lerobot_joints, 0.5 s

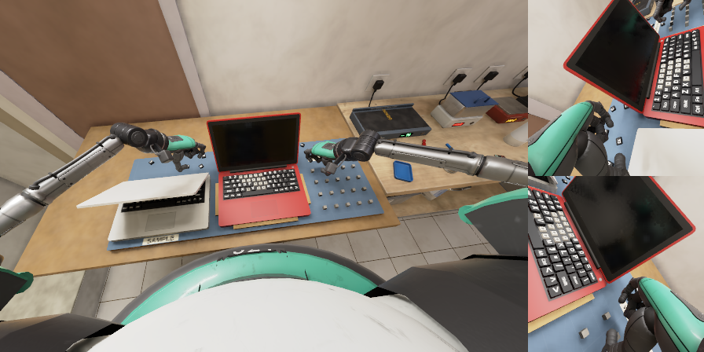R joints 48 68 -81 106 51 -32 19, 431 -245 915, 0 -6 -100, 85 53 -3, 28, tips 16 17 107, 16 77 108, 6 44 74, -10 40 66, -22 39 60. L joints 34 52 -49 97 68 -52 -13, 471 196 951, -6 0 -100, -71 70 5, 28, tips 16 -17 107, 16 -76 108, 6 -44 74, -10 -40 66, -22 -39 60. Torso joints 419. Base. Head -7 58. Camera 69 -7 1465, 53 -6 -85, -11 -99 0
{"right_j1.pos": 48.3, "right_j2.pos": 68.1, "right_j3.pos": -80.9, "right_j4.pos": 106.3, "right_j5.pos": 50.9, "right_j6.pos": -32.4, "right_j7.pos": 19.1, "right_grip.pos": 29, "right_thumb_x.pos": 16.4, "right_thumb_y.pos": 17.5, "right_thumb_z.pos": 106.6, "right_index_x.pos": 16.1, "right_index_y.pos": 76.5, "right_index_z.pos": 107.9, "right_middle_x.pos": 6.4, "right_middle_y.pos": 43.6, "right_middle_z.pos": 74.2, "right_ring_x.pos": -10.1, "right_ring_y.pos": 39.9, "right_ring_z.pos": 66.0, "right_little_x.pos": -21.6, "right_little_y.pos": 39.0, "right_little_z.pos": 59.6, "left_j1.pos": 33.8, "left_j2.pos": 52.3, "left_j3.pos": -49.4, "left_j4.pos": 96.9, "left_j5.pos": 68.1, "left_j6.pos": -52.3, "left_j7.pos": -13.5, "left_grip.pos": 29, "left_thumb_x.pos": 15.6, "left_thumb_y.pos": -17.3, "left_thumb_z.pos": 106.7, "left_index_x.pos": 16.3, "left_index_y.pos": -76.4, "left_index_z.pos": 108.0, "left_middle_x.pos": 6.2, "left_middle_y.pos": -43.5, "left_middle_z.pos": 74.0, "left_ring_x.pos": -10.0, "left_ring_y.pos": -40.2, "left_ring_z.pos": 65.9, "left_little_x.pos": -21.7, "left_little_y.pos": -38.9, "left_little_z.pos": 59.7, "t1.pos": 419.2, "forward.pos": 0.0, "left.pos": 0.0, "turn_left.pos": 0.0, "pan.pos": -6.5, "tilt.pos": 57.5}

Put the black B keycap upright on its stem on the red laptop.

{"right_j1.pos": 40.2, "right_j2.pos": 62.4, "right_j3.pos": -73.1, "right_j4.pos": 98.4, "right_j5.pos": 25.1, "right_j6.pos": -43.0, "right_j7.pos": 54.3, "right_grip.pos": 29, "right_thumb_x.pos": 15.6, "right_thumb_y.pos": 17.1, "right_thumb_z.pos": 107.1, "right_index_x.pos": 16.3, "right_index_y.pos": 77.0, "right_index_z.pos": 108.1, "right_middle_x.pos": 6.4, "right_middle_y.pos": 43.4, "right_middle_z.pos": 73.5, "right_ring_x.pos": -10.1, "right_ring_y.pos": 39.9, "right_ring_z.pos": 65.9, "right_little_x.pos": -21.1, "right_little_y.pos": 39.0, "right_little_z.pos": 59.4, "left_j1.pos": 48.1, "left_j2.pos": 27.4, "left_j3.pos": -49.9, "left_j4.pos": 46.8, "left_j5.pos": 87.3, "left_j6.pos": -60.2, "left_j7.pos": -71.0, "left_grip.pos": 29, "left_thumb_x.pos": 15.6, "left_thumb_y.pos": -17.3, "left_thumb_z.pos": 106.6, "left_index_x.pos": 15.9, "left_index_y.pos": -76.8, "left_index_z.pos": 108.2, "left_middle_x.pos": 6.2, "left_middle_y.pos": -43.6, "left_middle_z.pos": 73.8, "left_ring_x.pos": -10.0, "left_ring_y.pos": -40.2, "left_ring_z.pos": 65.9, "left_little_x.pos": -21.5, "left_little_y.pos": -38.9, "left_little_z.pos": 59.8, "t1.pos": 419.2, "forward.pos": 0.1, "left.pos": 0.0, "turn_left.pos": 0.0, "pan.pos": -6.4, "tilt.pos": 57.5}
